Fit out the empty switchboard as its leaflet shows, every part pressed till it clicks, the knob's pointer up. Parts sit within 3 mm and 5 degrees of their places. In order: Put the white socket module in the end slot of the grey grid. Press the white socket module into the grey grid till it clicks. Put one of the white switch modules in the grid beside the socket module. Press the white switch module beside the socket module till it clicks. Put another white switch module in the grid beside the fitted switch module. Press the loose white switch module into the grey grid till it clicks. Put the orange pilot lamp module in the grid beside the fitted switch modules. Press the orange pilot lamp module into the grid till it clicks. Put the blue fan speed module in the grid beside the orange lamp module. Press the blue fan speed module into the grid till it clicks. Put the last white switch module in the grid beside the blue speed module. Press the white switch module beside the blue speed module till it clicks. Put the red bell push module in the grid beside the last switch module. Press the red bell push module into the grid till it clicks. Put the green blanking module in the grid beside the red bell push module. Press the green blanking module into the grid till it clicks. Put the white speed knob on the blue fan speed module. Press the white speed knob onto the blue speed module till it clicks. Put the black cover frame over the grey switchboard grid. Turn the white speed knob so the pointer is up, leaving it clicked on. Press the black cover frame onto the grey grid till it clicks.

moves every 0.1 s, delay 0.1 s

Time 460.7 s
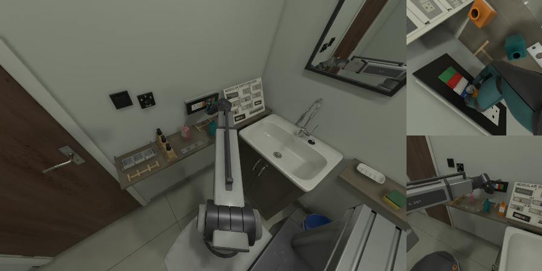C546 R507641464444501583511599506015t515524622i515571623m507537587r491532578l482532570e526614394

R499500500510501485500
R499500501510501485500
R499500501510500485500
R499501500510500485500
R499501500510500485500
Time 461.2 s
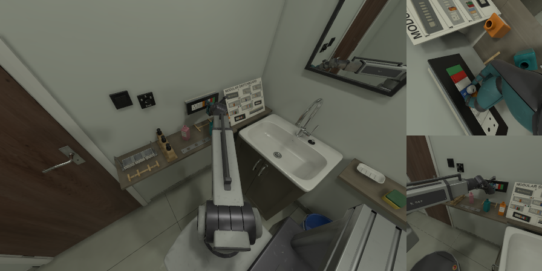C546 R507641464445501583538590524015t515524622i515571623m507537587r491532578l482532570e520618389

R500500501510500485500
R500500501510500486500
R499501500506501491500
R499501500502501497500
hold
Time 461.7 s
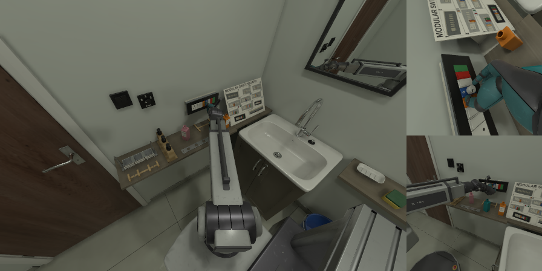C546 R507641464445501583558573537015t515524622i515571623m507537587r491532578l482532570e516622386

hold
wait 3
R499501501t500503500i500499500
R499501502t500505500i500497500
Rt500505500
Rt500505500i500497500
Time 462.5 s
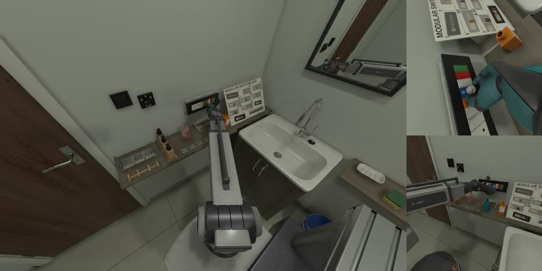C546 R507642464445501584558573537012t515527622i515570623m507537587r491532578l482532570e515623386

Rt500505500i501497500
Rt500504500i501497500
Rt500505500i501496500
Rt500499500i500496500
Ri500496499
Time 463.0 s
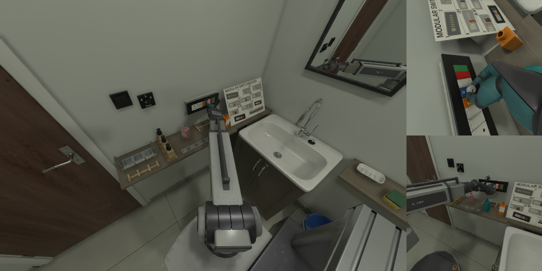C546 R507642464445501584558573537004t515532623i516565623m507537587r491532578l482532570e515623386

Rt500504498
Rt501512496i501493499m500499497r500499497l501500499
Rt502517494i502488497m500498496r500499496l501499496
Rt502517494i502486496m500498496r500499496l502499496
Rm500498496r500499496l502499496
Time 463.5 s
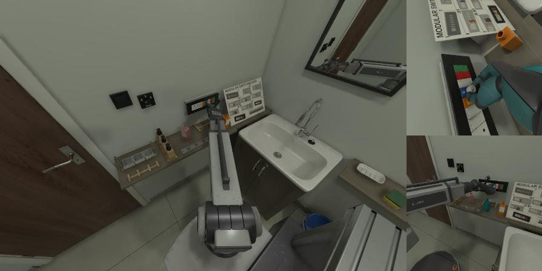C546 R507642464445501584558573537001t515533622i516563622m507536585r491531577l482532568e515623386

Rt501515495m500498496r500499496l501499496
Rm500498496r500499496l501499496
Rm500499496r500499496l501499496
Rm500499496r500499496l501500497
Rm500499496r500499496l500500497
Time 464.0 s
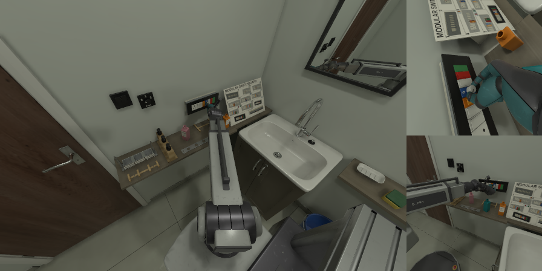C546 R507642464445501584558573537000t514533622i516562622m507533579r492530571l484530561e515623386

Rt503516495m500499496r500499496
Rm500499496r500500496l500501498
Rt503516494m500500496r500500496
R500500501499500501500
R499500502496500506500m500500497r500500497
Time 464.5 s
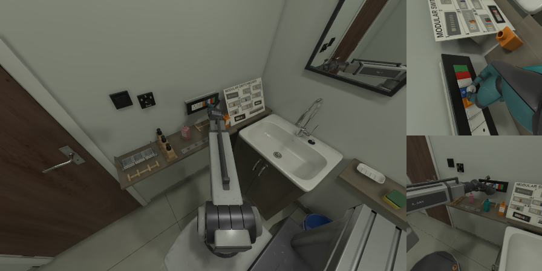C546 R507642464445501584558573537000t515534622i516562622m507532573r492529566l483531557e515623386

R498500502493500511500
R498500502491500514500
R499500501490500514500
R500500501490500514500
R500500501490500514500
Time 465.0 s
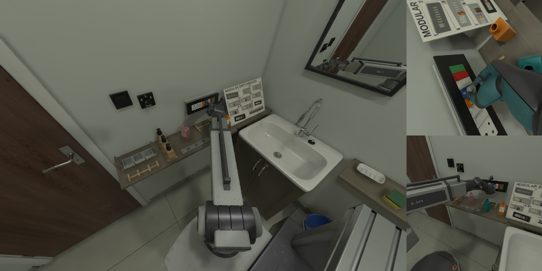C546 R507641465445501584543586527000t515534622i516562622m507532570r492529565l483531557e518619389

R499500501490499514500
R499500501491499514500
R500500501491500514500
R500500500490500514500
R499500500490500514500
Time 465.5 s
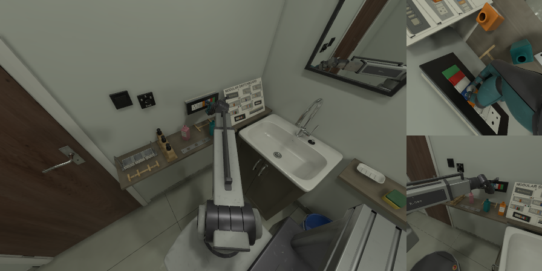C546 R507641465445501584518598511000t515534622i516563622m507532570r492529565l483531557e523615393

R499500501491500514500t501514495i502485497r500500498
R499501501491500514500
R499501501491499513500
R499500501494499508500
hold
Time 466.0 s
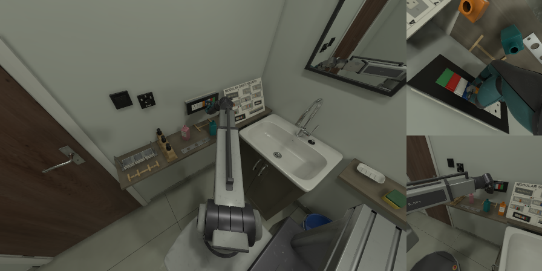C546 R506641465445501584492600494000t515533622i516562622m507532570r492529565l483531557e529614398

hold
R499500501500500500500
hold
hold
hold
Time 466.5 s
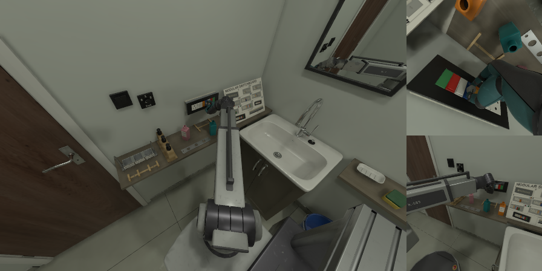C546 R506641465445501583489599492000t515533622i516561622m507532570r492529565l483531557e530614399

R499500501498500503500t504527487i504476491m500501502r500501499l501500502
R499500501496500506500t507540476i508461481
R499500501495500508500t508543471i508456475m500500501
R499500501495500507500t510544471i507455473m500500499l500500501
R499500500496500504500t511543472r499500498
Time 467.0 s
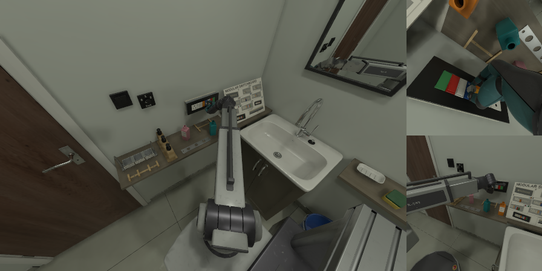C546 R507641465445501583481597486000t512535621i517562622m507533572r492529565l484531557e532614400

hold
Rt511543471m500500499l501500500
hold
hold
hold
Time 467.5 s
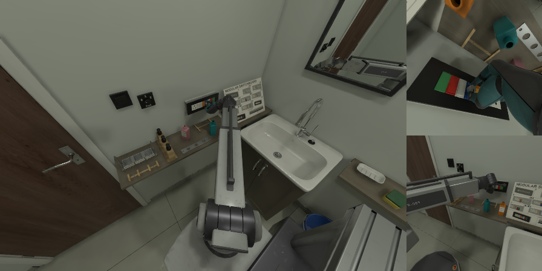C546 R507641465445502583479596484000t514535621i516562622m507533570r492529565l483531557e533613401

hold
hold
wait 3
R499500501497500505500
R498500501495500509500
R498500502496500506500
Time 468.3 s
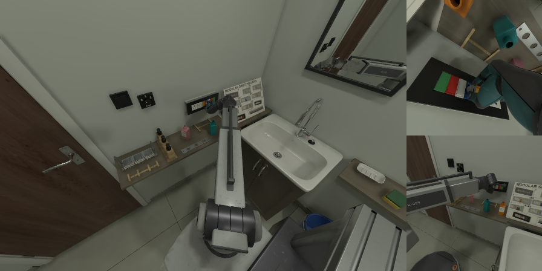C546 R507641465445501583476596483000t514535621i516562622m507533570r492529565l483531557e533614401

R498500502
hold
hold
Rt510542472r500500498
hold
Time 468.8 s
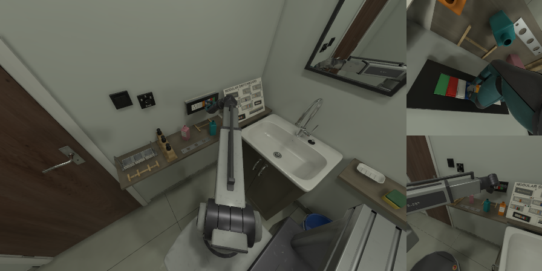C546 R506641465445501583471593479000t514536621i516562622m507533570r492529565l483531557e534614403

hold
hold
hold
R497501504500500500500
R496501505
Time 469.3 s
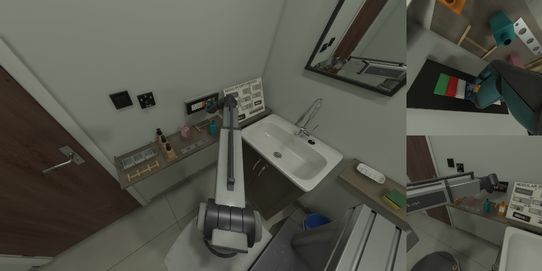C546 R506641465445501583471593479000t517536621i516562622m507533570r492529564l483531557e534614403

R497501505
hold
hold
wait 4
R497500505503500496500t506542473
R497501504505500493500
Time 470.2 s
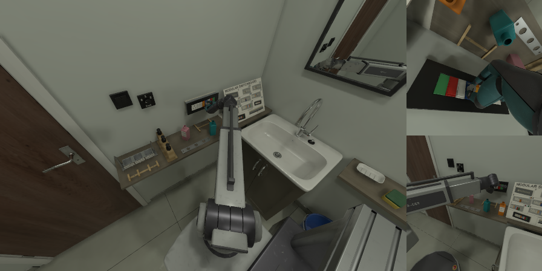C546 R506641466445501583471594479000t517536621i516562622m507533570r492529564l483531557e534614404

R497501504506500491500
R497501504506500491500
hold
R497501504501500498500
hold
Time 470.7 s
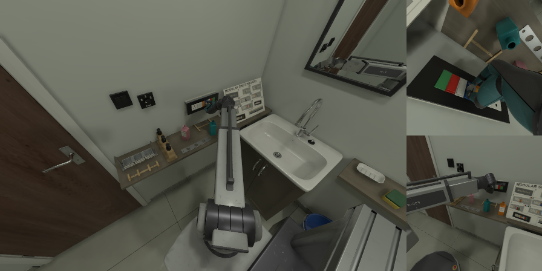C546 R506641466445501583482598487000t518536621i516562622m507533570r492529564l483531557e531614401

hold
Rt504542474i510454473
hold
hold
R497500504502500496500
R496500505504500494500
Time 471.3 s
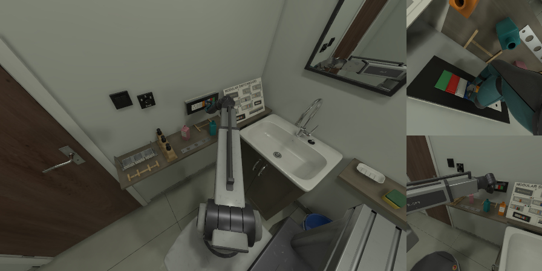C546 R506641466445501584483598488000t516536621i516562622m507533570r492529564l483531557e531614401

R496501505503500495500
R496501506
hold
Rt506541474i511453472
hold
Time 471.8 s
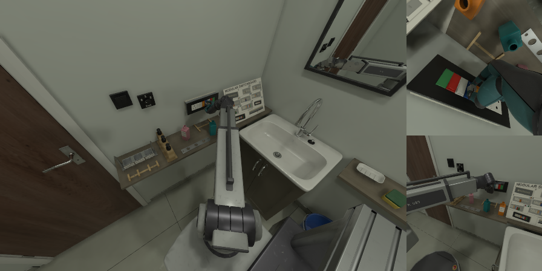C546 R506641466445501584489599491000t516536621i516563622m507533570r492529564l483531557e529613401

hold
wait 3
R495501505498499503500
R496501505496499506500
R496501506497500505500
hold
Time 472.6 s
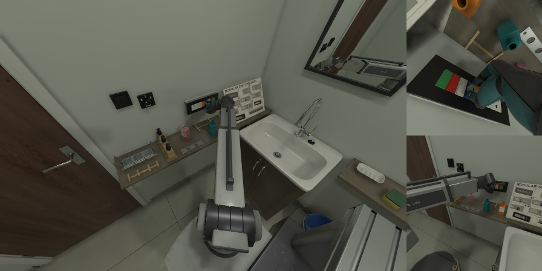C546 R506641466445501583484598488000t516536621i516562622m507533570r492529564l483531557e530614401

hold
hold
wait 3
R496500505498500502500
R495500505497500503500
R495500506
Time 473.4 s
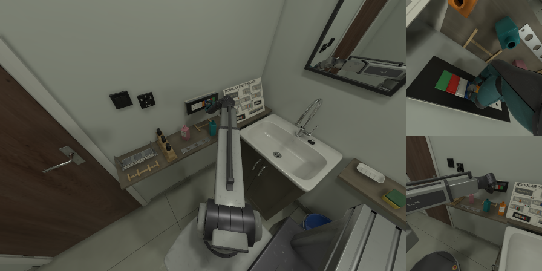C546 R506641466445501584481597486000t515536621i516563622m507533570r492529564l483531557e531614402

R494501507500499501500
hold
R494501507t508542472i510454474
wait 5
R493501508
R493501509
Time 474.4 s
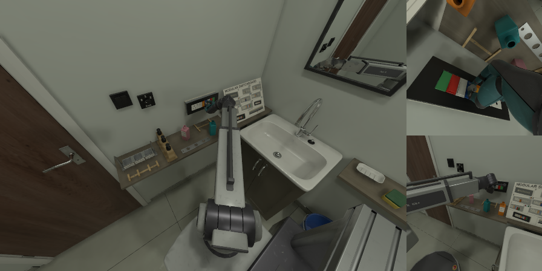C546 R506641466445501583479597485000t514536621i516563622m507533570r492529564l483531557e531614403

R492501510
R492501511
hold
hold
R491502510
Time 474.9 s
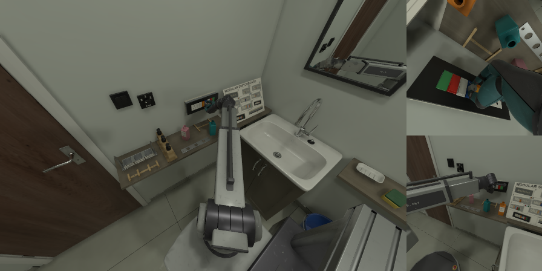C546 R508640467445500584479597486000t514538620i516564622m507533570r492529564l483531557e533614403

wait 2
R493502507
R495502504
R497502502
R498501500
R499501498
R500501498
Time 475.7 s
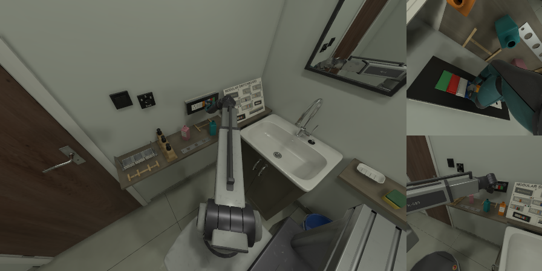C546 R506641466445501583479597485000t514537621i516564622m507533570r492529564l483531557e532614402

R500501498
hold
hold
hold
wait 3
R499501499499500501500
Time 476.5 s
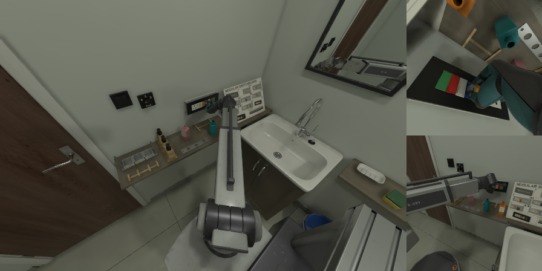C546 R507641465445501583479597485000t514537621i516564622m507533570r492529564l483531557e533613401

R499500500497500503500
R499500500495500506500
R499500500494500508500
R499500500496500506500
hold
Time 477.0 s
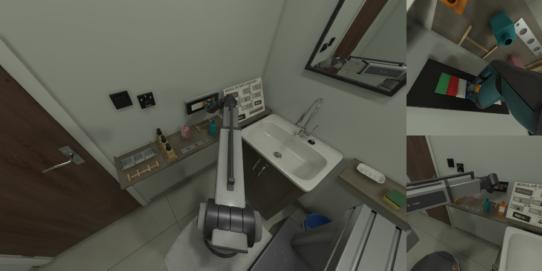C546 R506641465445501583470593479000t513537621i516564622m507533570r492529564l483531557e534613403

hold
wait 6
R499500500501500499500
R499500500502500498500t509533481i507462483r500500499
Rt503512496i502486497l500500501
Rt499500500i500501500r499500500l499500500
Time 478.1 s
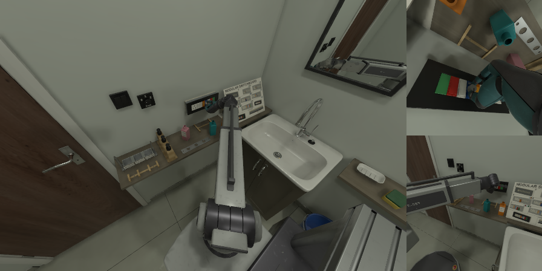C546 R506641465445501583471593479000t513537621i516564622m507533570r492529564l483531557e534614403

R500500500t499500499r499500500l501500500
Ri500501500r500500499l501500500
Rt500500499i500501500r501500500l501500500
Rt500498500i500503500
Rt501494500i499506500m500500504r500500503l500500502
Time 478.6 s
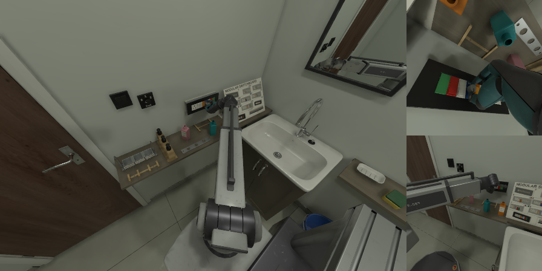C546 R507641465445501583471594480000t512534621i516566623m507533570r492529564l483531556e535614403

Rt502492501i499506500m500501505r499501506l500500508
Rt502494501i499503500m500502511l500500506
Rt502494501i500503500m500501506l499501509
R499501499499500500500t501493500i500506500m500501504r500501503
R499502498499500501500t501492500i500508500m500501503r500501503
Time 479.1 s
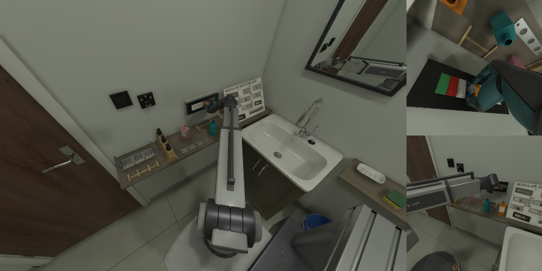C546 R507641465445501583471594480012t514526622i515573623m507534579r492530571l482531563e535614403

Ri499505500r500501503
Ri499501500m499501503r499501503l501501502
Ri500498500m499501503l501501502
Rm500501503r500500502l500501502
Ri500498500m500501503
R499500500r500500501l500500502
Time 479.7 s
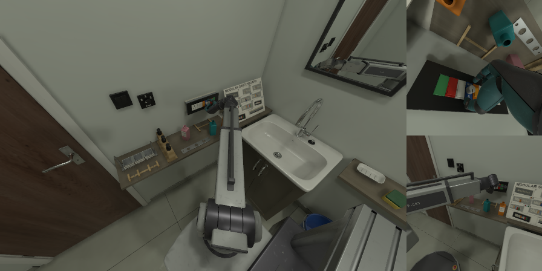C546 R507641465445501583470593479024t515518622i515578623m506536585r492531577l481532569e535614402

Rm500501502l501500501
hold
Rm500500501
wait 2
R499500500502503495500
R498500500505506490500
R497500500506508489500
R498500500506508488500
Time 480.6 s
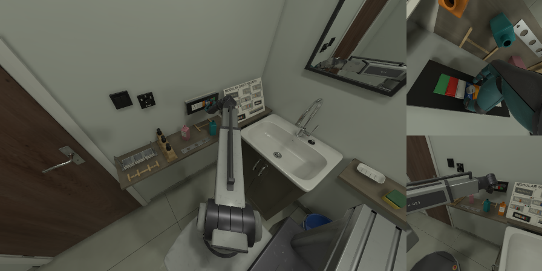C546 R507641464448502586476596484024t515518622i515577623m506536587r491532578l482532570e532614400

R498500499506508488500
R498500499506507489500
R498500500504505493500
hold
hold
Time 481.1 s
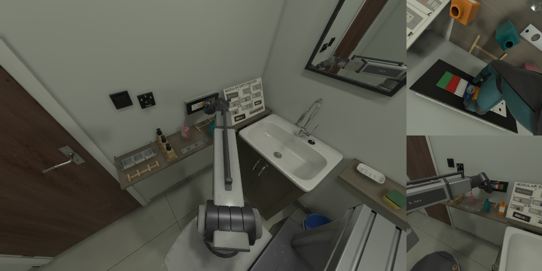C546 R507641464460501591493600496024t515518622i515577623m506536587r491532578l482532570e523613394

hold
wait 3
R499501500504502496500
R499501500507504493500
R499501500508504492500
R498500500508504492500
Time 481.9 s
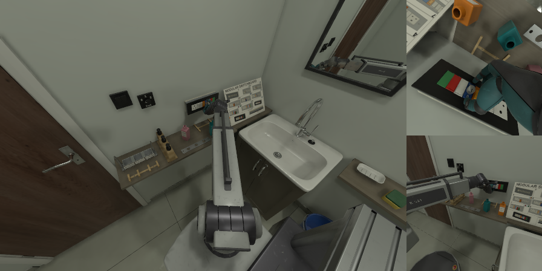C546 R507641464463499593499600501024t515518622i515577623m506536587r491532578l482532570e520615391

R498501500508505491500
R499501500508505492500
R499501501505503495500
R499500501502501498500
hold
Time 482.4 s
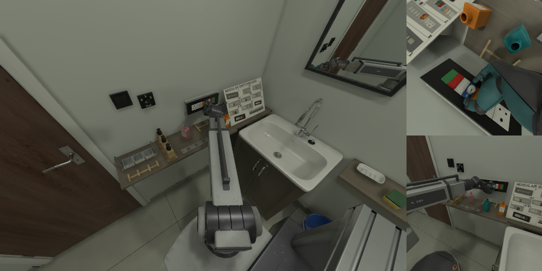C546 R506641464468491594513598514024t515518622i515577623m506536587r491532578l482532570e515619387

hold
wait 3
R501501501496495502500t500503500i500496500
R501500502493490504500t500504500i500495500
R501499502492487505500t500504500i500495500
R501500502492487505500t500504500i500495500
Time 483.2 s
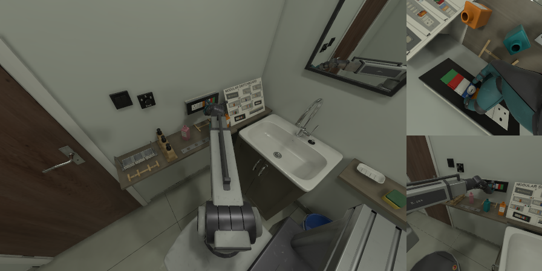C546 R507641465462494592509599510020t515520622i515574623m506536587r491532578l482532570e518617389

R501500502492487505500t500503500i500496500
R500499503493489505500t500504500i500497500
R500499502496493503500t500501500
R500500501t500507499i501491499m500500499r500499499l501500499
Rt500502500i500499500m499500500r500499500l500500501
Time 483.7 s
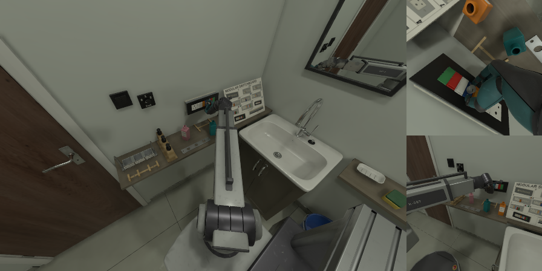C546 R507641465445501584500600499012t515525622i515568623m506536587r491532578l482532570e527614397

Rt499500500i500499500m499500500l500500501
Rt500501501i499500500m500500501
Rt500504500i500499500m501500500
Rt500505500r500500499
Rt500505500
